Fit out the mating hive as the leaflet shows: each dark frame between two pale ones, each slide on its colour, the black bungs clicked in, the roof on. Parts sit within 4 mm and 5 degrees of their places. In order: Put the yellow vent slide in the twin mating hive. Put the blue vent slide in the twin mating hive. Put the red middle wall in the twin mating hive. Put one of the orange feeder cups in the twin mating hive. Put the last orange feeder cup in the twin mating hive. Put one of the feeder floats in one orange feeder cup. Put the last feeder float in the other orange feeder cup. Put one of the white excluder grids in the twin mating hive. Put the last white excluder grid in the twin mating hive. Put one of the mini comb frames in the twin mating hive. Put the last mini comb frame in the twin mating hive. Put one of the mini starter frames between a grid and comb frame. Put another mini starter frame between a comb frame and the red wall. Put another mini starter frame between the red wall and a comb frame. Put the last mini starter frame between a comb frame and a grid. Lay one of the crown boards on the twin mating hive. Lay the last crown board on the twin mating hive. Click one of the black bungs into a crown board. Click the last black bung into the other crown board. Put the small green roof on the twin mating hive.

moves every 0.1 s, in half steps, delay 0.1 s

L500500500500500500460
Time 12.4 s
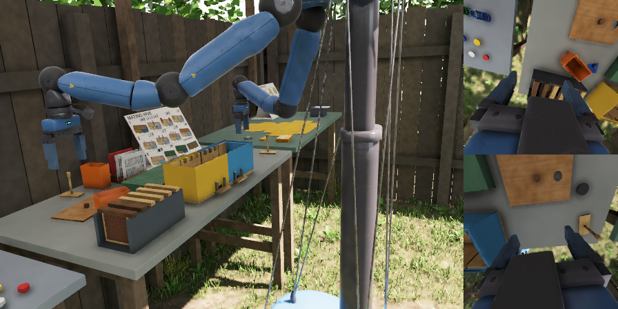C514 R506589702500600500536500593094e552554641 L379567506500600500536500593094e458519510

R500502500502502506500 L507508505500500500460
R499506498505508512500 L517520511500502500460
R497502497508512519500 L522528513
R497490497511514525500 L520526514500502500460
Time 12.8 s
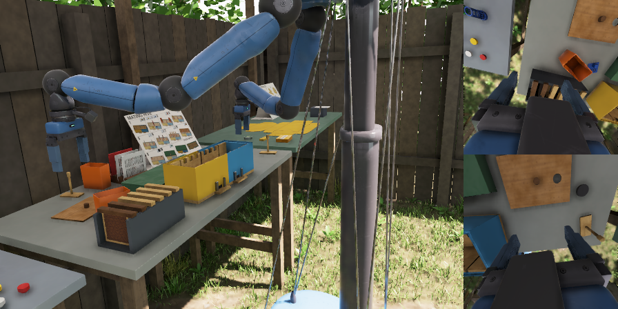C514 R506590702494600503540500592094e554554640 L381570507500600500537500593084e459522510

R498466494512516527500 L513516510500502500463
R499442493515518527500 L505506503
R499424493515518527500
R498410494513516525500
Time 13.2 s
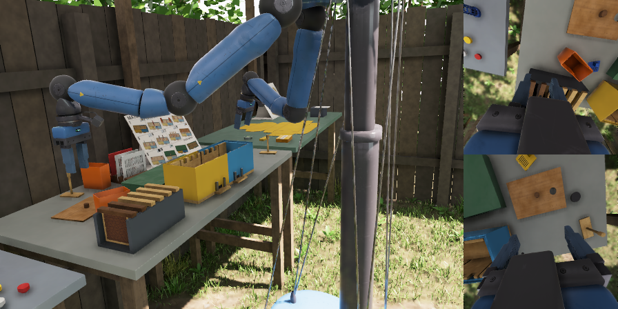C514 R505581701475596515551500586094e560557633 L383573509500600500538500592040e462526511

R499404496514514522500
R500402497515514521500
R500414497513512518500
R502436496509510514500
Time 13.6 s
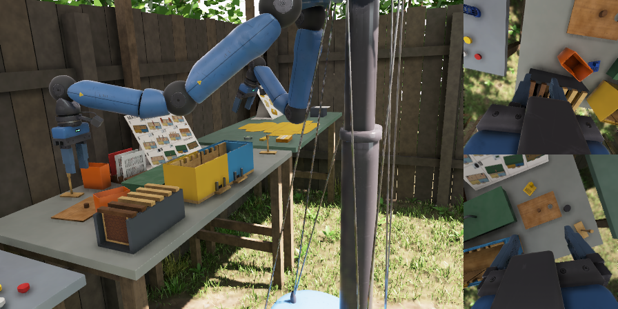C514 R505560700462588529561500580094e562558630 L383573509500600500538500592040e462526511

R500464497506506508500
R500486500
hold
hold
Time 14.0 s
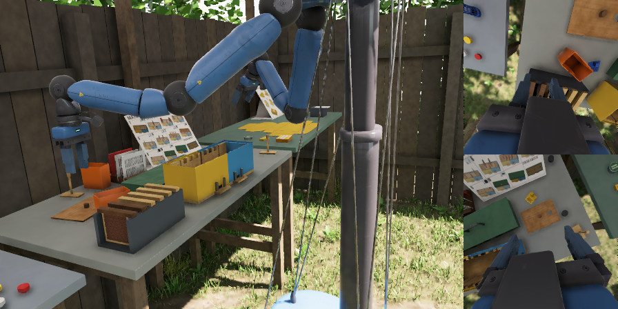C514 R505553699459585534564500577094e561558631 L383573509500600500538500592040e462526511

hold
B501500498
B503500491
B505499482
R498502501 B507498474
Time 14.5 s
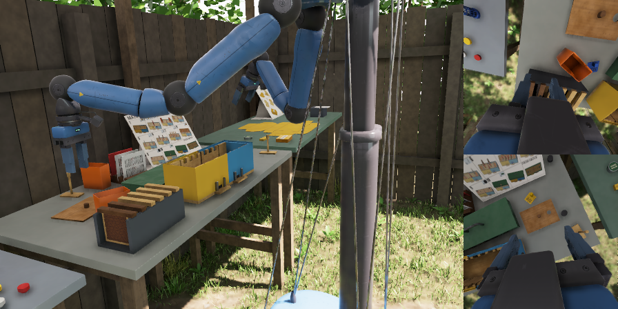C514 R506553700459585534564500577094e562558631 L382573511500600500539500592040e461526513

B510498466
L501500504 B513497457
B515497450
B516496443
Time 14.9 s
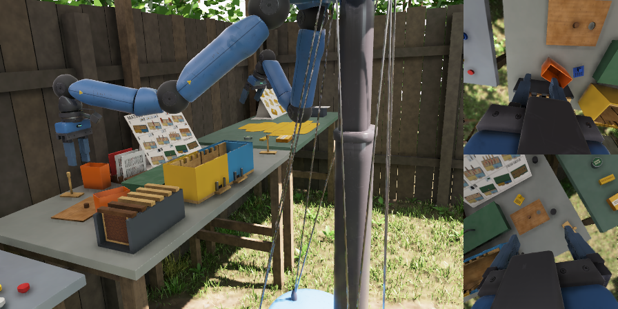C514 R518553708463585538572500570094e566558634 L375573533500600500548500588040e454526527

B517496438
B519496432
B521495428
B522495424
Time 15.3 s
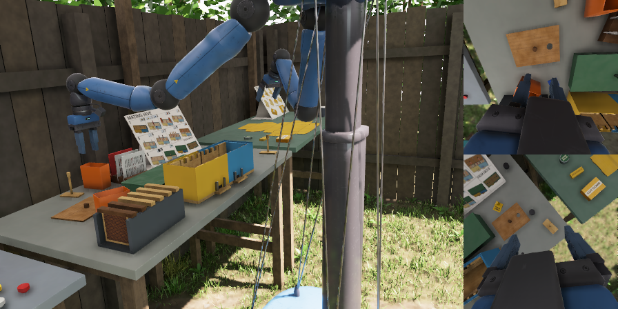C514 R541553720471585545584500555094e574558639 L368574575500600500564500577040e444526554

B522494422
B523494420
B523494419
B523495419
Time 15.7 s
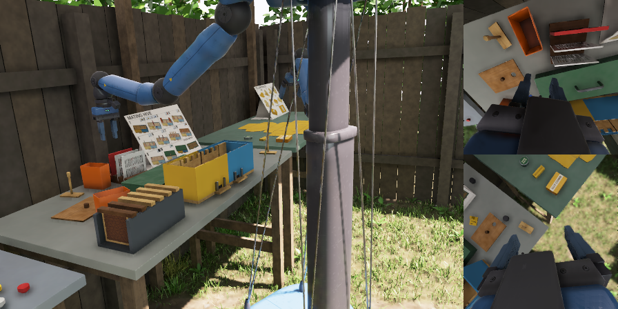C514 R572553730483585550594500533094e586558642 L370574630500600500580500560040e439526591

B522495421
B522495423
B521495426
B520495430
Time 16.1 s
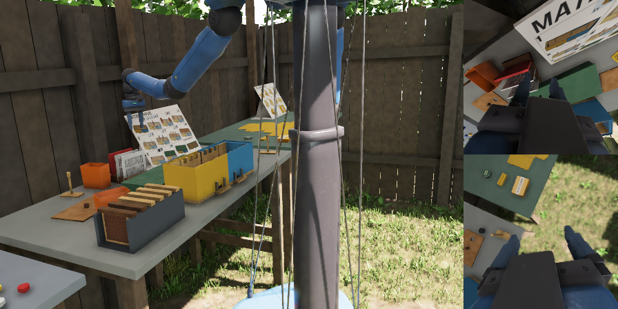C514 R606553730495585553600500510094e598558642 L385574683500600500592500538040e443526628

B518495435
B517496441
B515497447
B513497454
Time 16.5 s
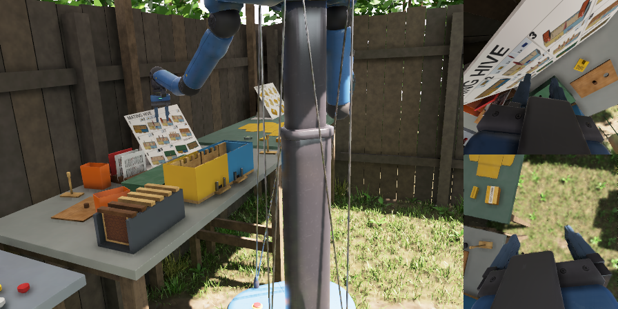C514 R634553725506585553599500489094e608558640 L408574723500600499598500519040e453526658

B511498462
B509499470
B506499478
B504499487
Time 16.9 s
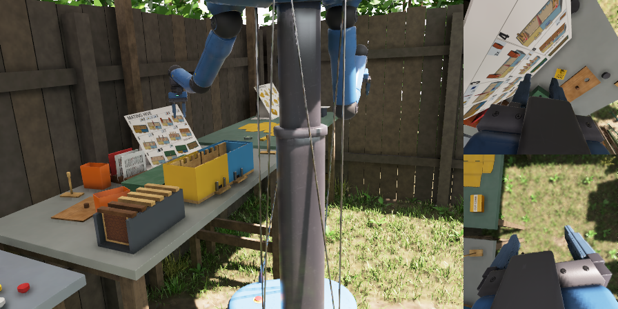C514 R650553719512585552597500477094e613558638 L425573745500600500600500507040e462526675

B501500495
hold
hold
hold
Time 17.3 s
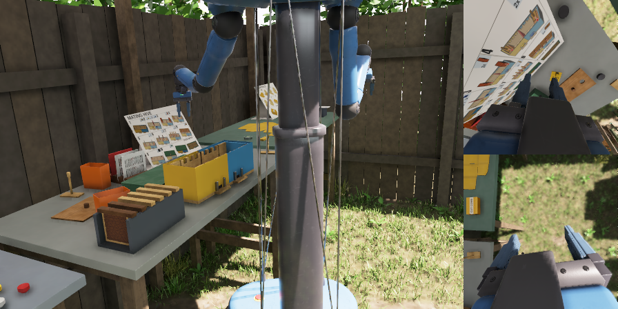C514 R653553717514585551597500475094e614558637 L429574748500600500600500504040e464526678

hold
hold
L518522490
L536546477
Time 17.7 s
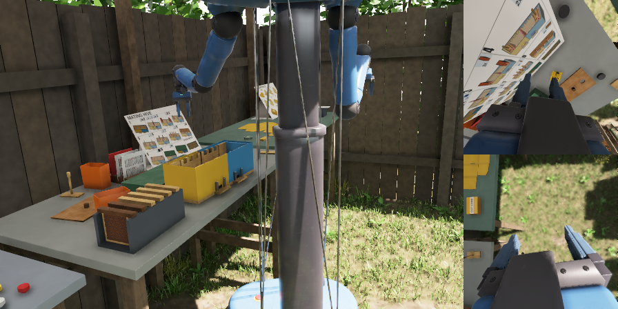C514 R653553717514585551597500475094e614558637 L429574748500600500600500504040e464526677

L548564470500502500500
L554572468500504500500
L558578467500506500500
L557580468
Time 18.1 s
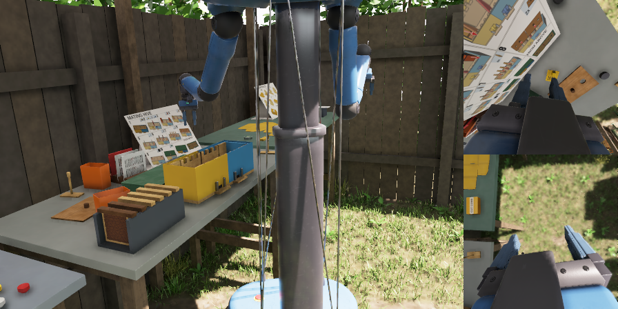C514 R653553717514585551597500475094e614558638 L438587742500600500600500503040e471536670

L555582469500504500500
L548580470
L534568479
L519552489
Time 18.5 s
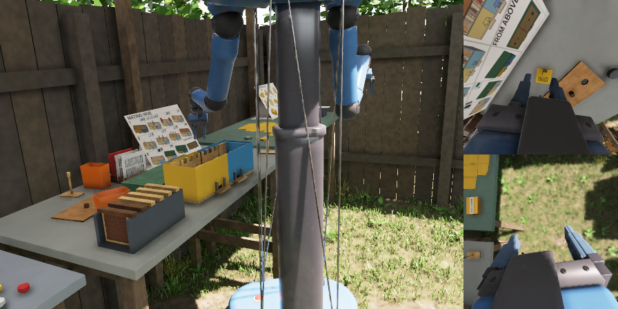C514 R653553717514585551597500475094e614558638 L450605735500600500600500500040e479545661

L509528495
L502508499
hold
hold
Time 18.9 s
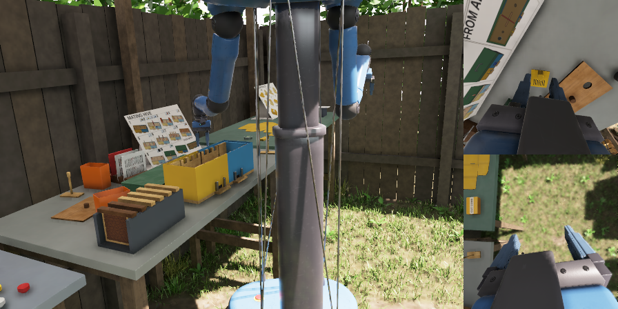C514 R653553717514585551597500475094e614558637 L453612734500600500600500500040e480547659

hold
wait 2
L500520494500496500500
L502542490502490499500
L502550490502492499500
